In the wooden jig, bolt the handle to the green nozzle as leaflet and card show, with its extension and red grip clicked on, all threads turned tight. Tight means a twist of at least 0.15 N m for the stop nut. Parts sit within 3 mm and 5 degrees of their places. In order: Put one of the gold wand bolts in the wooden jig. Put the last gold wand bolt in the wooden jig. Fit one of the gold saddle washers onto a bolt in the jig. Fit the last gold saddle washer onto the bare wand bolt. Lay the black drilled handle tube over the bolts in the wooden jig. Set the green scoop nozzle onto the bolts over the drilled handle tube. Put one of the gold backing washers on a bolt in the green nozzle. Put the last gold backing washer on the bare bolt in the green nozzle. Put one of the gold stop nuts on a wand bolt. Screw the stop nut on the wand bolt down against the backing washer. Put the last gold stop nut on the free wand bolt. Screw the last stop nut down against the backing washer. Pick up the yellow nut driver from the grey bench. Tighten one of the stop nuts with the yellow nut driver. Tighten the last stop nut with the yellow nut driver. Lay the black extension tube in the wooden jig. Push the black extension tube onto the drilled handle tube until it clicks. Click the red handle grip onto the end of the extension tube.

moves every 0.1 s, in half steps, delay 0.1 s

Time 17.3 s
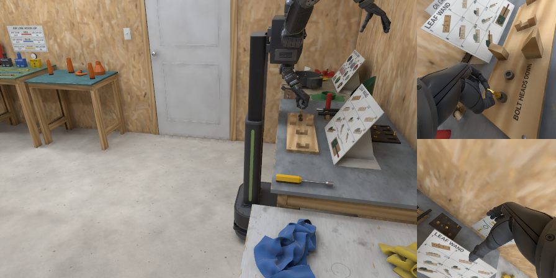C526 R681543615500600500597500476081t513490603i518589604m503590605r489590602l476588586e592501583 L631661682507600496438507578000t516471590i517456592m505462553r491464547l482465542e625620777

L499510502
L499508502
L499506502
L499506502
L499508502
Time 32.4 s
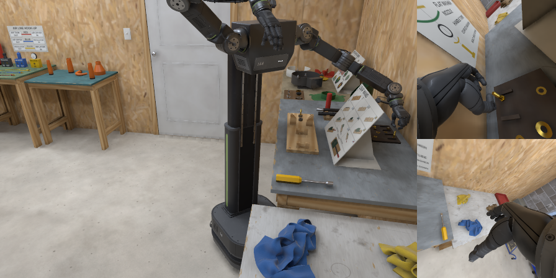C526 R550543530500600500544500410081t513490603i518589604m503590605r489590602l476588586e468501578 L729662605500599489494511599012t515478591i514443592m505464562r491466556l482467550e676589672

L496514500500498498500
L496524500
L496530500
L496526500
hold
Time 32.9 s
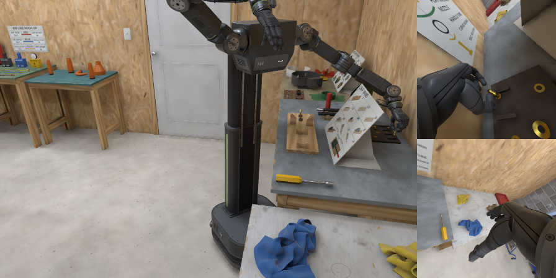C526 R550543530500600500544500410081t513490603i518589604m503590605r489590602l476588586e468501578 L729666605501599489493511599012t515478591i514443592m505464562r491466556l482467550e675591670

L498506500
hold
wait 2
Lt500495500i501505500
hold
Li501505500
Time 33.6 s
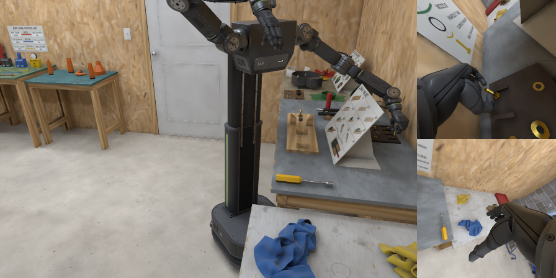C526 R550543530500600500544500410081t513490603i518589604m503590605r489590602l476588586e468501578 L729668605501599489493511599011t515477591i514444592m505464562r491466556l482467550e675592668

Li500505500
Lt500499500i500505500
Lt500499500i500505500
Lt500498500i501505500
Lt500497500i501505500
